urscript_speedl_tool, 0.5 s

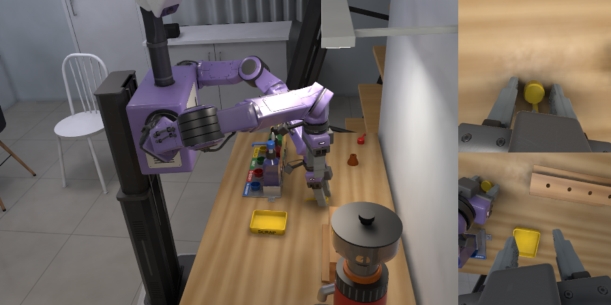R 179 674 1011, 0 100 0, 15 0 -99, 50. L 233 885 1143, 23 97 -10, -42 0 -91, 45. Base. Camera 905, -5 51 86, 100 10 0

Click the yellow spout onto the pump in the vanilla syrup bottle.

speedl(in_tool([0.000, 0.000, 0.000, 0.00, 0.00, 0.00]), a=5) # right
rq_move(119) # right
speedl(in_tool([0.000, 0.000, 0.001, 0.00, 0.00, 0.00]), a=5) # left
rq_move(240) # left
set_base([0.000, 0.000, 0.000])
